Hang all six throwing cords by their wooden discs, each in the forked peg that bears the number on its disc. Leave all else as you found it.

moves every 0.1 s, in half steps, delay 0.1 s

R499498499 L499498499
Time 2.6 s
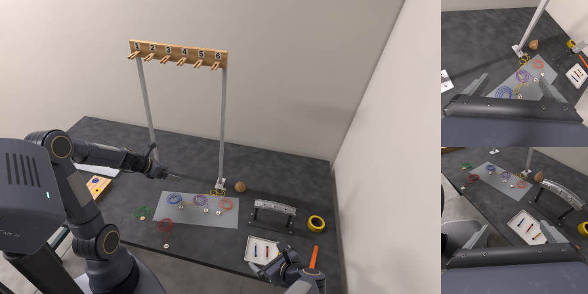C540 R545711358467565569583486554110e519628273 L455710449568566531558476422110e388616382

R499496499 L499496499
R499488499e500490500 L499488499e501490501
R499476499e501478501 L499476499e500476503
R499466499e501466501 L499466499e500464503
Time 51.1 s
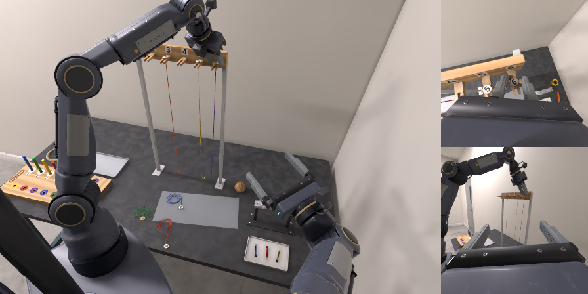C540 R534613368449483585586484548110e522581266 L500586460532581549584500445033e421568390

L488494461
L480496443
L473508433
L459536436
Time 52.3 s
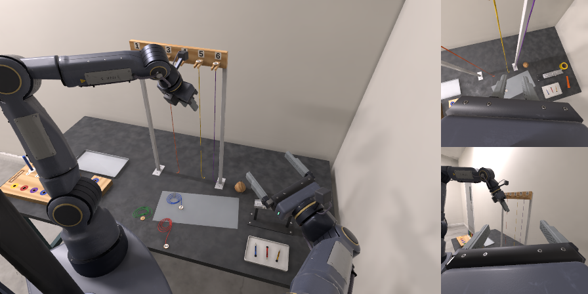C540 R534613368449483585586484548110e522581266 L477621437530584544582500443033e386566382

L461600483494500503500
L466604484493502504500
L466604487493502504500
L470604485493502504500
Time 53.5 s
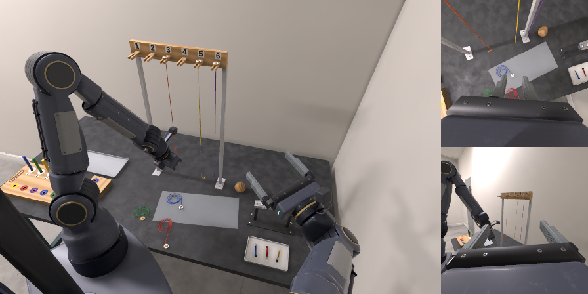C540 R534613368450483585586484548110e522581266 L462686430524591533580500440033e413566390

L494550495499500501500
L494552495496500502500
L496552496497502503500
L494552500
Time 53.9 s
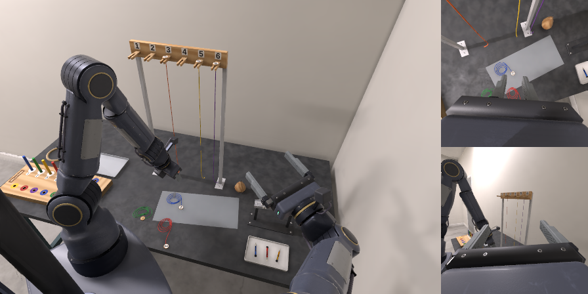C540 R534613368450483585586484548110e522581266 L461697429523593530580500440033e441571383

L496554502
L494574500499500501500
L496594502
L496604499497502500500
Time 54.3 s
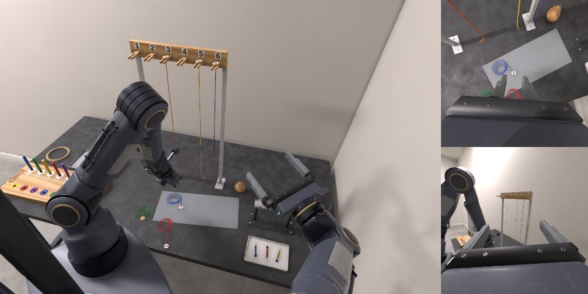C540 R534613368449483585586484548110e522581266 L461711429522593530579501439033e467590382

L499600499
L497586497
L497570497500500500500
L497548500
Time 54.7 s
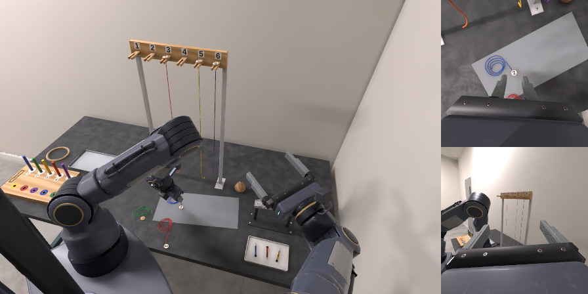C540 R534613368450483585586484548110e522581266 L461731429522593529579500439033e480613385

L499534499
L499518499
hold
L497500500
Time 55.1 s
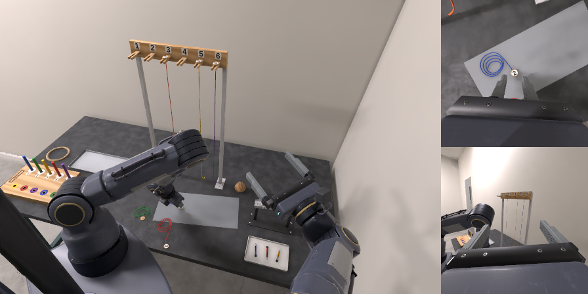C540 R534613368449483585586484548110e522581266 L461738429522593529579501439033e482618386

hold
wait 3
L501498501
hold
hold
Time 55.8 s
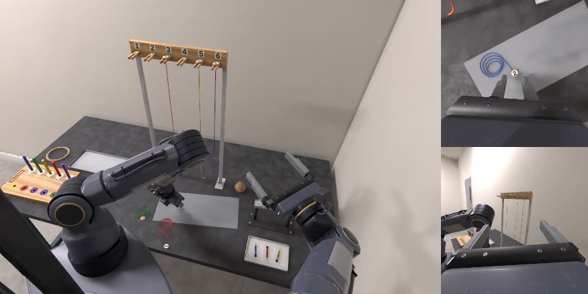C540 R534613368449483585586484548110e522581266 L461738430522593529579500439033e482618386

hold
L504518507
L510534515
L512542517499498501500
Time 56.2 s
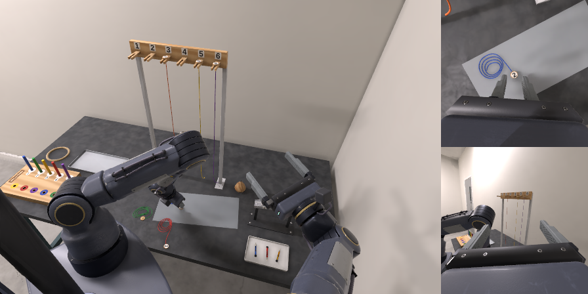C540 R534613368449483585586484548110e522581266 L462741431522593529579500439033e483621387

L509540514e506538511
L504528507e507532501
L500518503
hold
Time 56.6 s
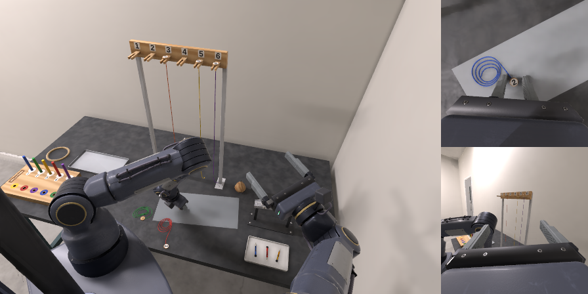C540 R534613368449483585586484548110e522582266 L464748433521594528579501439033e484628389

hold
L500500500
L500500500501500499483
hold
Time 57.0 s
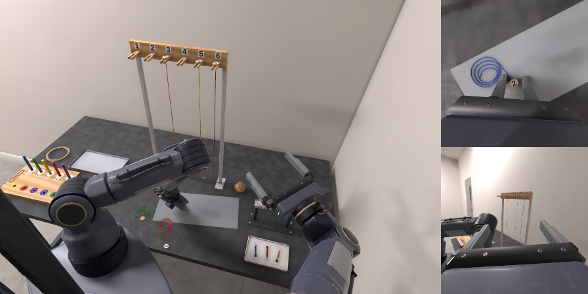C540 R534613368449483585586484548110e522581266 L464748433521593529579501439033e484628389

hold
hold
hold
hold
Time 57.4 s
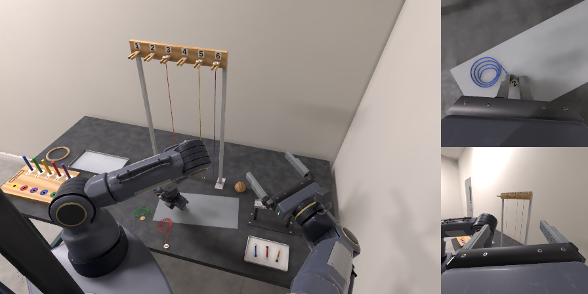C540 R534613368449483585586484548110e522581266 L464748433521593529579501439019e484629388

hold
L497498500499500499495
hold
hold
hold
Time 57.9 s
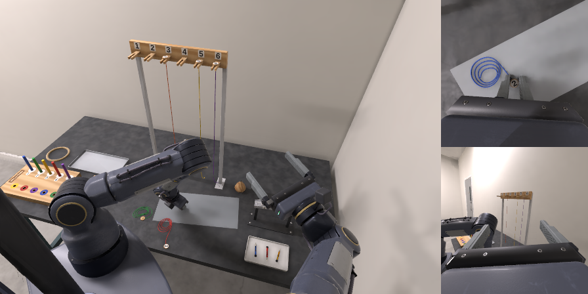C540 R534613368449483585586484548110e522581266 L464748433522593528579500439019e484628389

L499482499
L499464499
L497446500
L499434501
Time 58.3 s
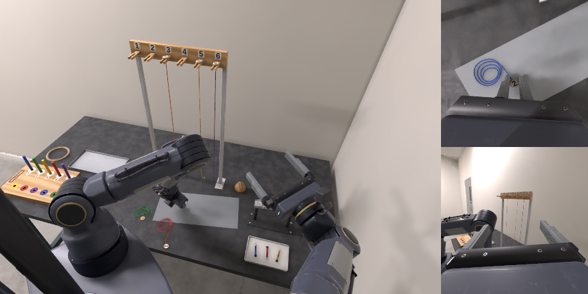C540 R534613368449483585586484548110e522581266 L464742433522593528580500439019e482621389

L499418501
L497404503500498500500
L494394503500496500500e430378489
L494394503501494501500
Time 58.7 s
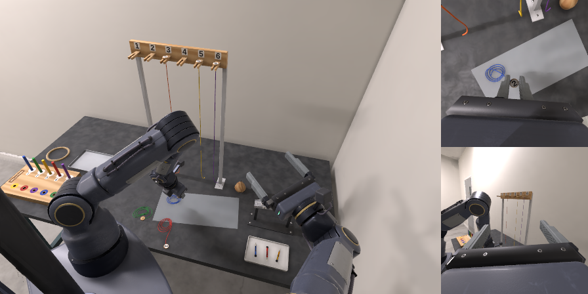C540 R534613368449483585586484548110e522581266 L463722434522593529580500440019e471598387

L494400503500494500500
L494410503500494500500e376396506
L493424504500494500500e386420505
L497440506e422450492
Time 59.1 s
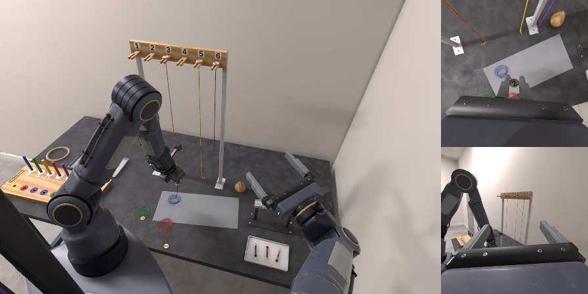C540 R534613368449483585586484548110e522581266 L462703434520593530583500444019e447576387

L497452506501496499500e475474465
L496456504e514488439
L496458502501496501500e525496433
L494448503501494501500
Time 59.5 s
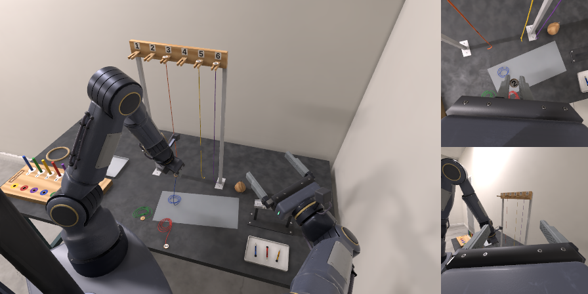C540 R534613368449483585586484548110e522581266 L462693436520593531584500446019e445572376

L492422506500492500500
L489400509500492500500
L488388510501490499500
L486390512503488500500
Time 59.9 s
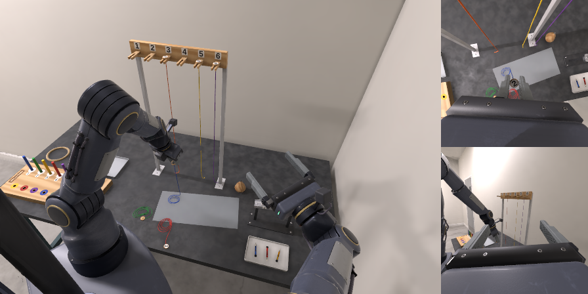C540 R534613368449483585586484548110e522581266 L460673437518593533587500451019e447571356

L485392510501488501500
L482392510500490500500
L480394509501490499500
L478394509501490499500
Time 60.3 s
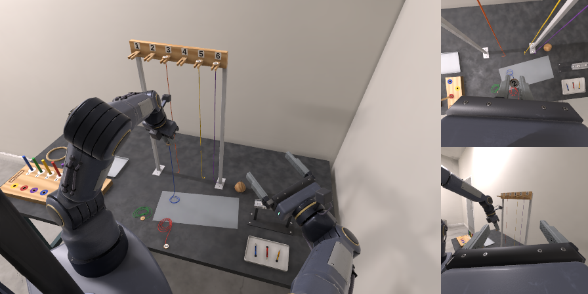C540 R534613368449483585586484548110e522581266 L457650439516592535591500459019e446572344

L476392508500490500500
L473390511500490500500
L475394518500490500500
L474396528501492499500
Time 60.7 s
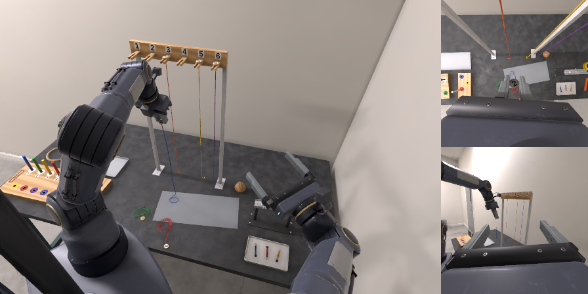C540 R534613368449483585586484548110e522581266 L452627442513592537594500466019e446572342

L473398538501492499500
L473400543501492499500
L472406547500494500500e480482559
L470410552501494501500e475482564
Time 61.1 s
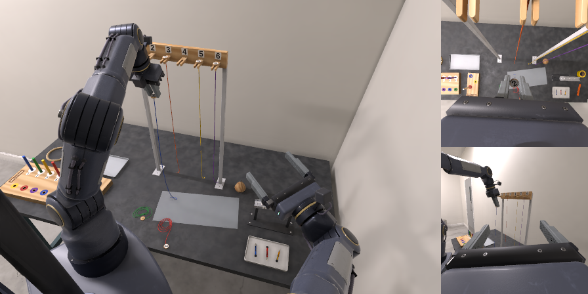C540 R534613368449483585586484548110e522581266 L446606450511592538596500472019e443569352

L472418550e475486567
L474428545501498499500
L476442537
L480454530
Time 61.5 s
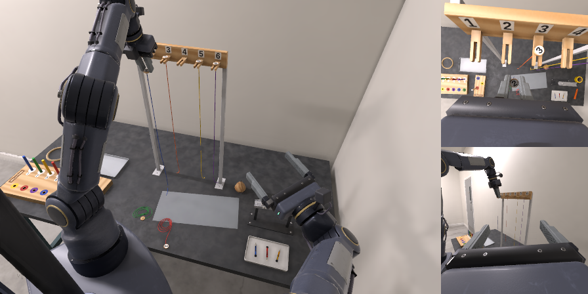C540 R534613368449483585586484548110e522581266 L441590460510592539597501474019e437567365

L485466522
L490478513
L495490506
L497496500
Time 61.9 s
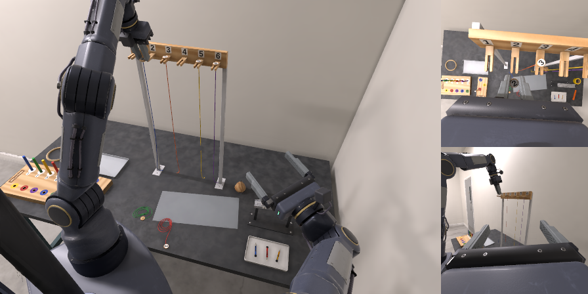C540 R534613368449483585586484548110e522581266 L439585463510591539597501474019e435566370

hold
hold
hold
hold
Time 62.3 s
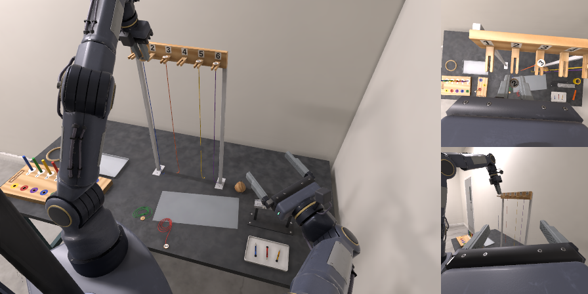C540 R534613368449483585586484548110e522581266 L439585463510591539596501474019e435566370

L497500497
hold
hold
hold
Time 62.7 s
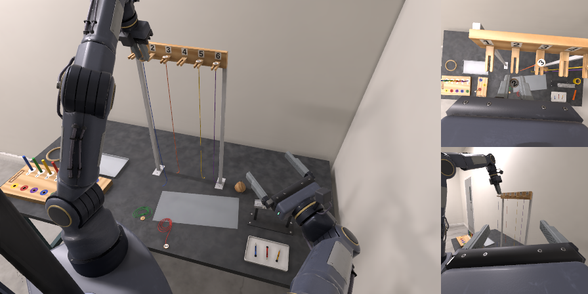C540 R534613368449483585586484548110e522581266 L439585463510591539596501474019e435566370

hold
hold
hold
hold
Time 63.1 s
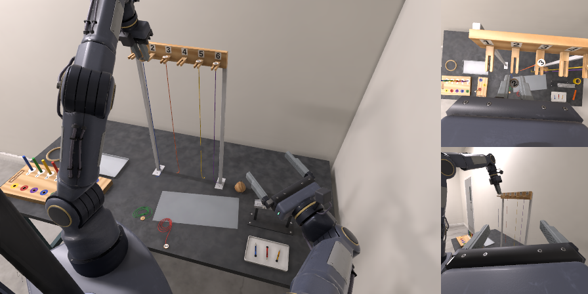C540 R534613368449483585586484548110e522581266 L439585463510591539596501474019e435566370

hold
hold
hold
hold
